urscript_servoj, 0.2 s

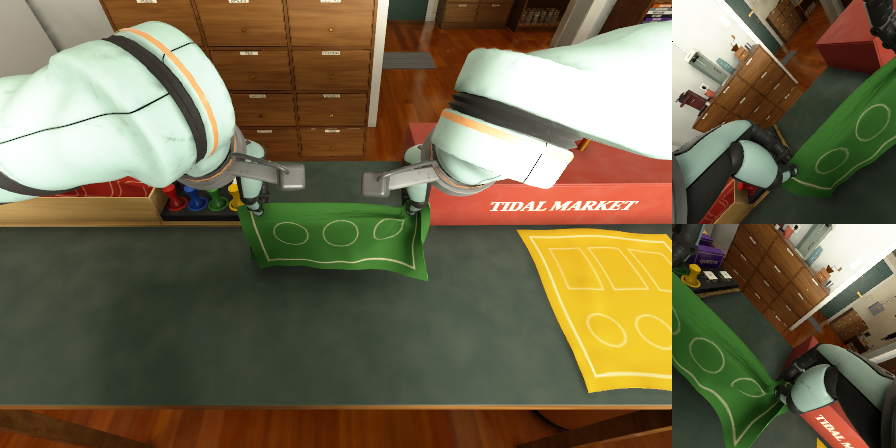R joints 141 64 -103 123 -126 81 -110, 532 -93 130, 0 0 -100, 100 -1 0, 0, tips 12 41 100, 15 51 105, 3 48 104. L joints 101 58 -53 122 109 -125 125, 532 94 136, -1 1 -100, -100 0 1, 0, tips 13 -36 103, 17 -46 104, 4 -46 104. Torso joints 94. Base. Head 0 28. Camera 266 -3 402, 67 0 -75, 0 -100 0
servoj([2.4542, 1.1101, -1.7946, 2.1497, -2.2033, 1.4206, -1.9192]) # right
rq_move(255) # right
set_thumb([0.012, 0.041, 0.100]) # right
set_index([0.015, 0.051, 0.105]) # right
set_middle([0.003, 0.048, 0.104]) # right
servoj([1.7612, 1.0042, -0.9290, 2.1337, 1.9032, -2.1845, 2.1794]) # left
rq_move(255) # left
set_thumb([0.013, -0.036, 0.103]) # left
set_index([0.017, -0.046, 0.104]) # left
set_middle([0.004, -0.046, 0.104]) # left
set_torso([0.094])
set_base([0.000, 0.000, 0.0000])
set_head([0.0017, 0.4878])

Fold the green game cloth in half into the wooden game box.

set_thumb([0.017, 0.061, 0.089]) # right
set_index([0.017, 0.031, 0.096]) # right
set_middle([0.004, 0.040, 0.100]) # right
servoj([1.7604, 1.0045, -0.9283, 2.1337, 1.9027, -2.1840, 2.1784]) # left
set_thumb([0.017, -0.062, 0.088]) # left
set_index([0.016, -0.028, 0.095]) # left
set_middle([0.004, -0.037, 0.099]) # left
set_base([0.000, 0.057, 0.0017])
